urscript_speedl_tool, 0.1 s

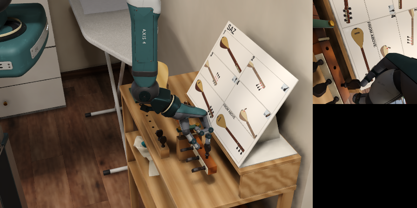R 106 795 984, 30 88 -38, 87 -9 48, 9, tips 15 30 124, 15 65 126, 6 43 74. Base. Camera 1770, -2 56 83, 100 3 0

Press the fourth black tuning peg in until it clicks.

speedl(in_tool([0.017, -0.017, 0.037, 0.00, 0.00, 0.00]), a=5)
rq_move(234)
set_thumb([0.000, 0.000, 0.000])
set_index([0.000, 0.000, 0.000])
set_middle([0.000, 0.000, 0.000])
set_base([0.000, 0.000, 0.00])
